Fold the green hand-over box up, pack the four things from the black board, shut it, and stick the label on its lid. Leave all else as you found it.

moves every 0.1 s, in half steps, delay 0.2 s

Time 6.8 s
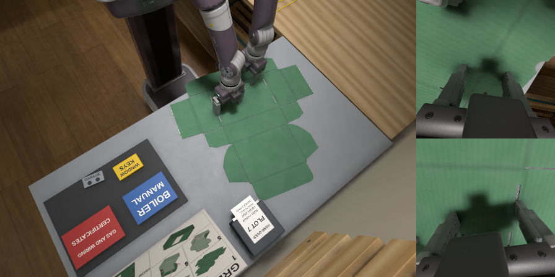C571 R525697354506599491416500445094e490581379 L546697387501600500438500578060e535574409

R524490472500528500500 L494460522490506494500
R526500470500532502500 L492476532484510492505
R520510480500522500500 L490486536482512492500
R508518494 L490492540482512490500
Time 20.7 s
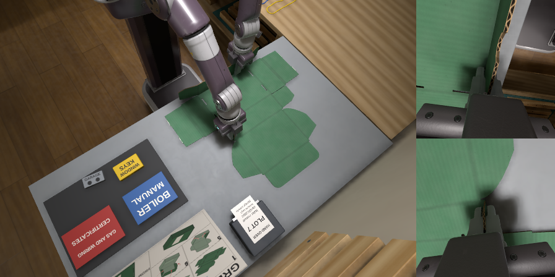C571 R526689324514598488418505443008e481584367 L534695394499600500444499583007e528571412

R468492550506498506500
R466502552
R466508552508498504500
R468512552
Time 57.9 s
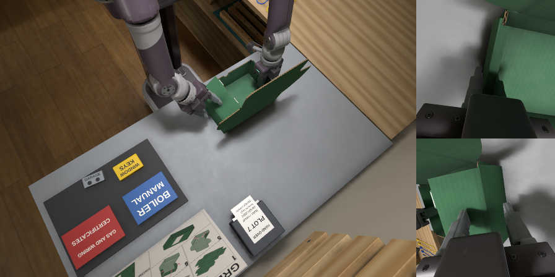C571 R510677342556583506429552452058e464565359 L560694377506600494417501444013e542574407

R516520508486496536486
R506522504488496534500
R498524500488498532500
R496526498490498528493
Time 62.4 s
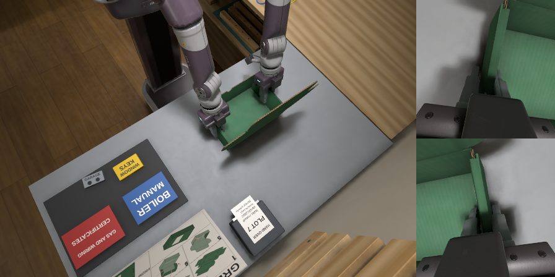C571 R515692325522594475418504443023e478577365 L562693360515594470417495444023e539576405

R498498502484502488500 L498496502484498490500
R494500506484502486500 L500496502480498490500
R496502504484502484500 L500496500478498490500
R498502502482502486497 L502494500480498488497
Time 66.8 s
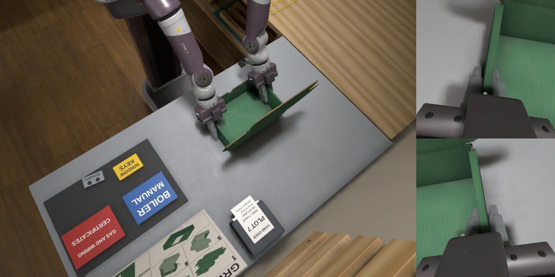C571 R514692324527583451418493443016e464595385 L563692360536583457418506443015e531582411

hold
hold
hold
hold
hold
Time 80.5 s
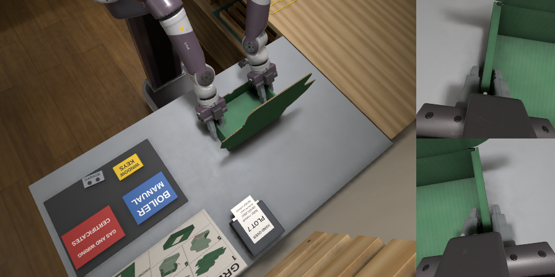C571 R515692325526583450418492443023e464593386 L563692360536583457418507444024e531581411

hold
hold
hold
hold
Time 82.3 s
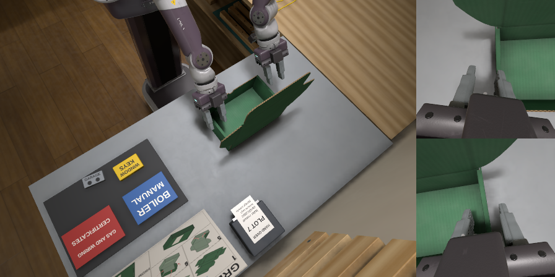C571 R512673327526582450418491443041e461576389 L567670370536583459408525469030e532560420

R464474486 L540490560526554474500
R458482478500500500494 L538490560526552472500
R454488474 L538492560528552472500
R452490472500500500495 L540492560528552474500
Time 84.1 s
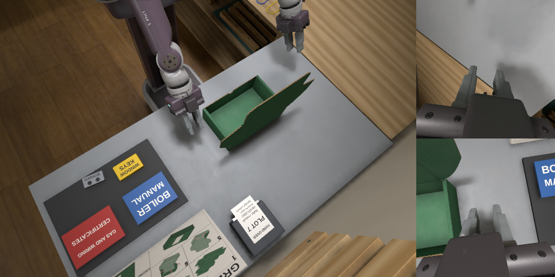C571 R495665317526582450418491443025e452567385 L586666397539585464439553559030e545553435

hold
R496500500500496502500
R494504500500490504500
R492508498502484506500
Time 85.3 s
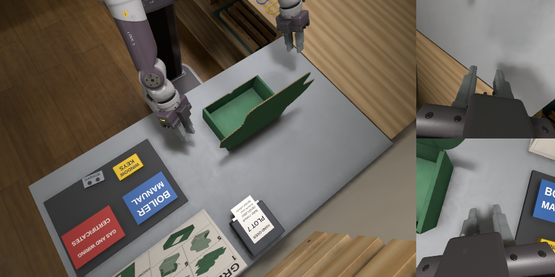C571 R487672313537585461459477412025e449566372 L586666397539585464439553559030e545553436

R458510478474454508500
R454510478470456510500
R450508476466462512500
R448506476464466514500
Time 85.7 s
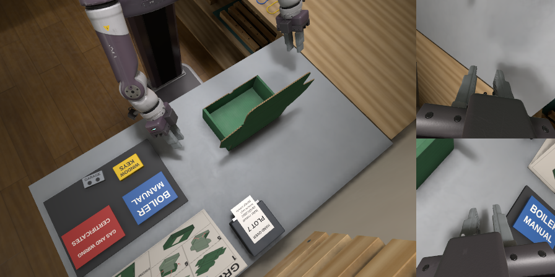C571 R479674308545580460493458409025e441573372 L586666397539585464439553559030e545553436

R446504480464470516500
R444504482466472518500
R446504484468478520500
R452504488470482520500
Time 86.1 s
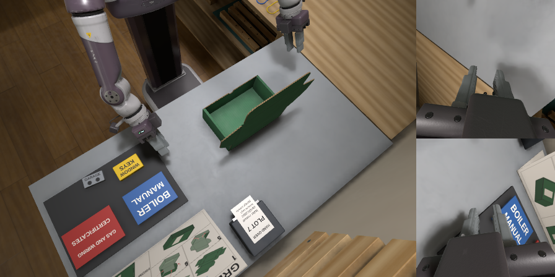C571 R467676303547573451519437425025e433581376 L586666397539585464439553559030e545553436

R458504492474486518500
R464502496480490516500
R472500498486492512500
R484500500492496508500
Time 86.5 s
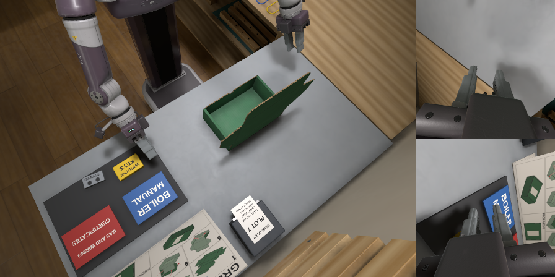C571 R458677300544569442536428441025e430582376 L586666397539585464439553559030e545553436

R494500500
R500498500498500500500
R500498502
hold
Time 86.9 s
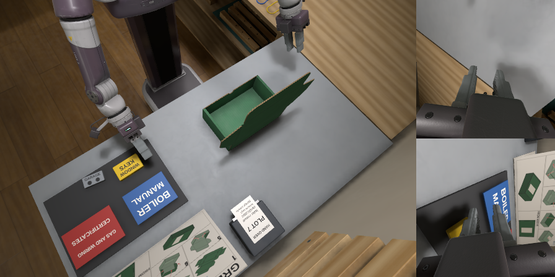C571 R456677300543568441539427444025e429582376 L586666397539585464439553559030e545553436

hold
hold
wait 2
B504494500
B511482499
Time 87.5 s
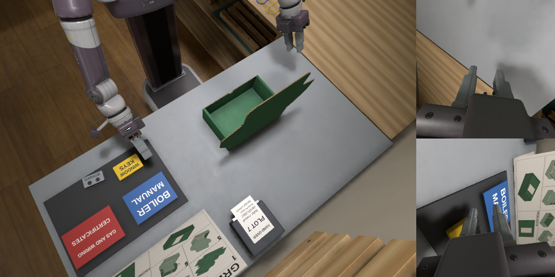C571 R456677300543568440539427444025e429582376 L586666397539585464439553559030e545553436

B519470499
B522465499
B519469499
R500498502 B512480500
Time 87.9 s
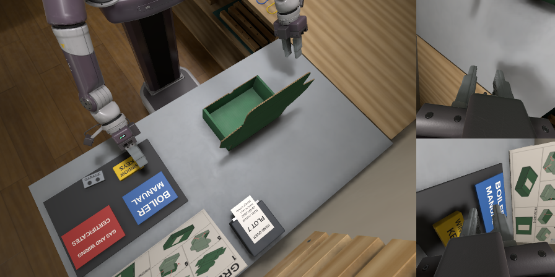C571 R450677288542568440539427444025e424582364 L580666385539585464439553559030e539553423

hold
hold
hold
hold
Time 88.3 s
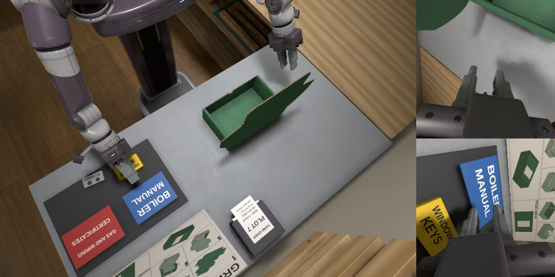C571 R448677283543568440539427444025e421582359 L578666380539585464439553559030e537553419

hold
hold
hold
hold
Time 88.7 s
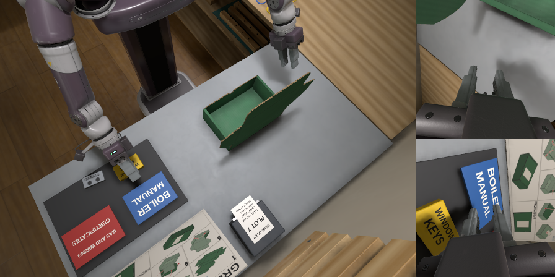C571 R448677282543568440539427444025e421582359 L578666379539585464439553559030e537553418

hold
hold
R504530492e504524480 Le502500500
R510558484e506544462 Le502500500
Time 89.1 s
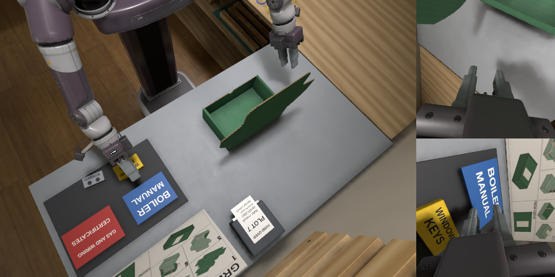C571 R448677283543568440539427444025e421582359 L578666380539585464439553559030e537553418

R510560486
R504544492e504532470
R500532498
R500526502
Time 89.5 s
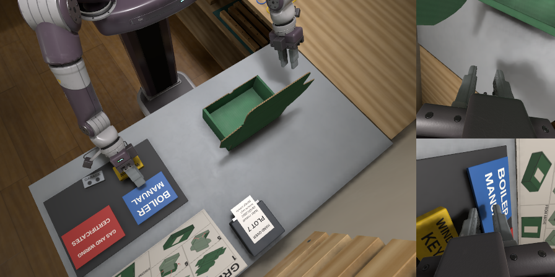C571 R450689280543568441539427444025e422591352 L578666379539585464439553559030e537553418

R500514502
R500506502500500502500
hold
hold
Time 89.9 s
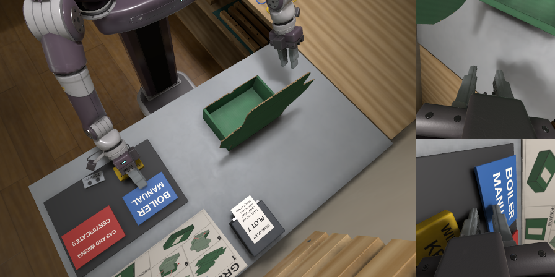C571 R450691279543568440539426445024e423594350 L578666380539585464439553559030e537553418

R500502504
R500498500
R506496494
R512496484
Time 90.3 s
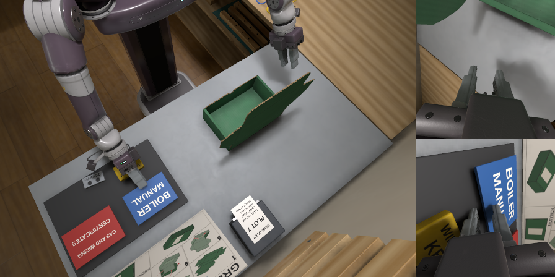C571 R450691279542568440540427445025e423593350 L578666379539585464439553559030e537553418

R516498480
R514498482
R508490488
R504482494
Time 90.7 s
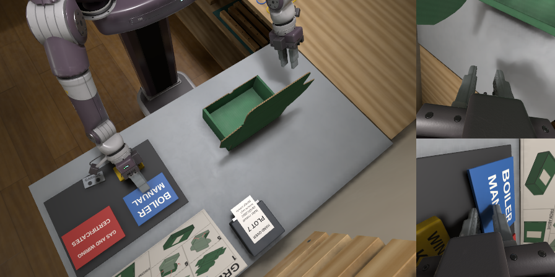C571 R453691275542568440540427444025e425594348 L578666379539585464439553559030e537553418

R502476498
R502474500500500500475
R502482498
hold
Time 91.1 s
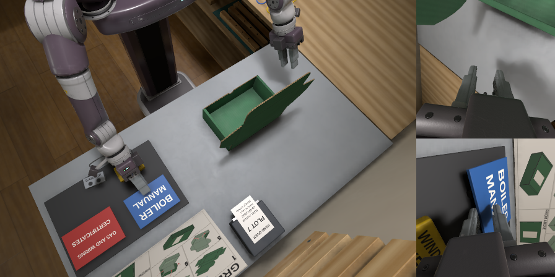C571 R454687274542568440540427444020e425591348 L578666379539585464439553559030e537553418

hold
R500496502
R502482500
R504466496
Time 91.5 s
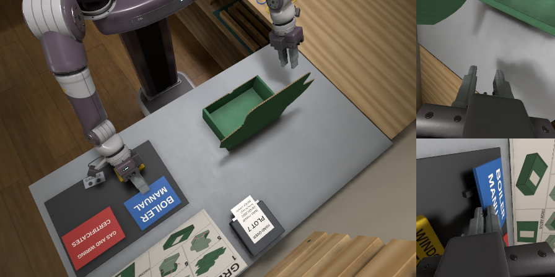C571 R454686274543568440539427445008e425590348 L578666379539585464439553559030e537553418

R506464492
R508468490
R508472488
R508470492
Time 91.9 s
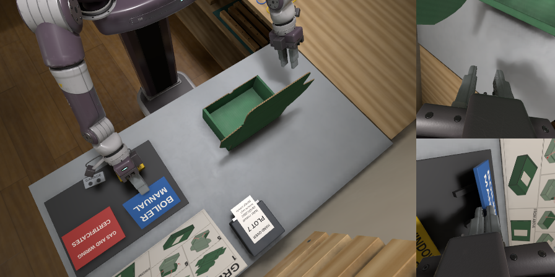C571 R456679272542568440540427445006e426585348 L578666379539585464439553559030e537553418

R500452516500502500500
R494434544502506500500
R512436572510518504500
R535448588518528510500e538432574 Le500502500
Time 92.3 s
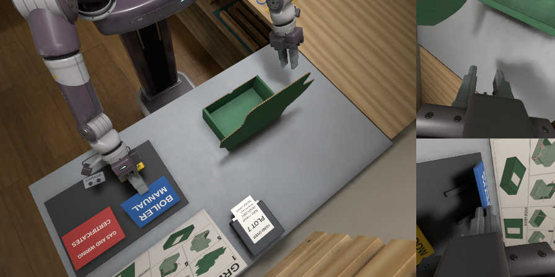C571 R456670275540569440539428443005e426576353 L578666379539585464439553559030e537553418

R553456594524524514500e546430562 Le498502500
R557460590528514516500
R546472566526502512500
R530480544520494508500
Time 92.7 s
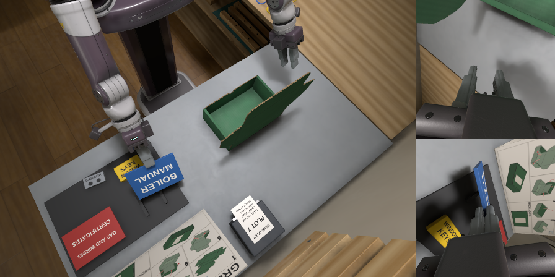C571 R465660294523581446534441427005e434561368 L578666380539585464439553559030e537553418

R522486532516492506500
R522484530514492506500
R522482530514490506500
R522482530514490506500
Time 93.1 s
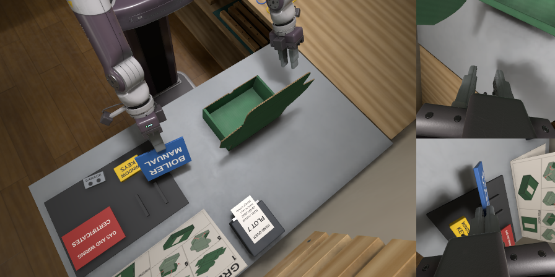C571 R471656301521588458541453422005e440549362 L578666379539585464439553559030e537553418

R520484524512494506500
R516490522510494506500
R512496524510494506500
R510494522510494504500
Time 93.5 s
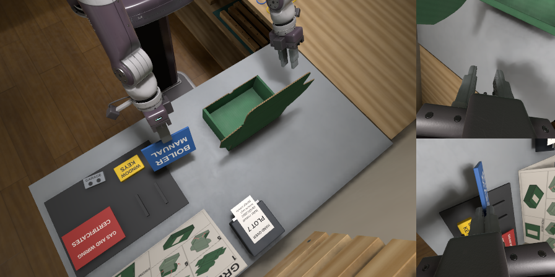C571 R475652306518593467547462420005e446540357 L578666379539585464439553559030e537553418

R514492520510494502500
R516490520510494502500
R514488520508494504500
R514488520508496506500
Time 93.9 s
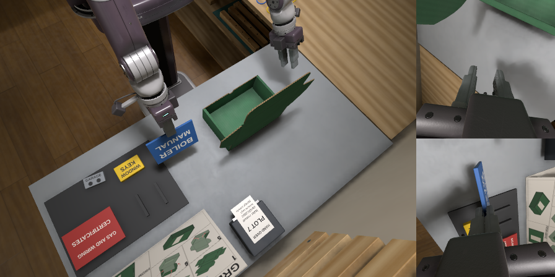C571 R478651311516595474552470420005e448538358 L578666379539585464439553559030e537553418

R514488520508496506500
R534488534506494502500
R564486554502492500500
R578490560496496496500
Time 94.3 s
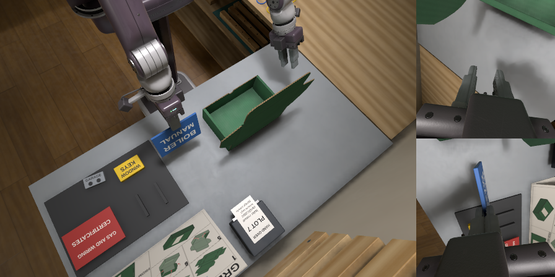C571 R483649316514597480556476420005e450537361 L578666379539585464439553559030e537553418

R576500554488498492500
R572506548484500490500
R566508544484500488500
R560508540486500488500
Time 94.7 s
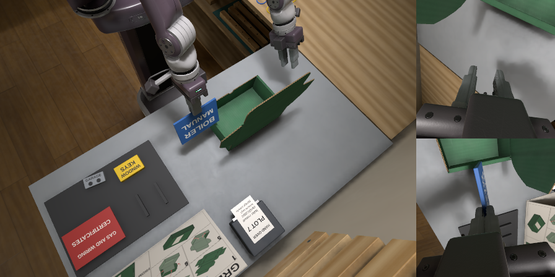C571 R499649327517595473556468424005e459537369 L578666380539585464439553559030e537553418

R556508540488500488500
R562506542486502488500
R580508553482502486500
R596510563478500484500
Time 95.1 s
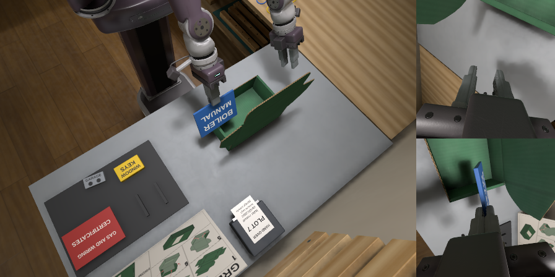C571 R513651336525590463552456427005e463542377 L578666379539585464439553559030e537553418

R602510567478500482500
R588508557482500484500
R546502530490500490500
R510498508
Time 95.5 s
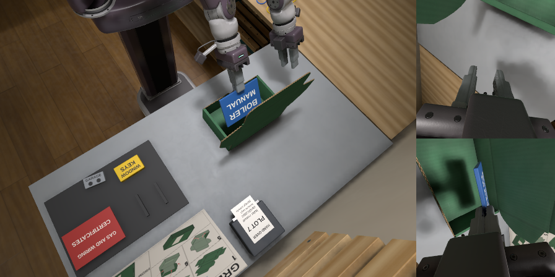C571 R531653348533581451547441434005e469552387 L578666380539585464439553559030e537553418

hold
hold
hold
hold
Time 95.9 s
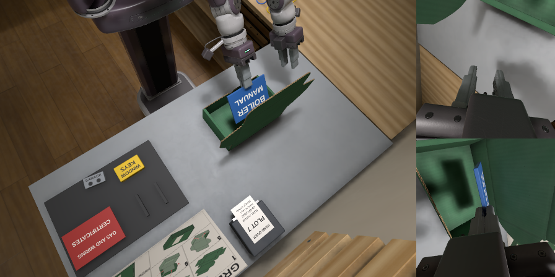C571 R535653350535579449545438435005e471555390 L578666379539585464439553559030e537553418

R498500500
hold
hold
hold
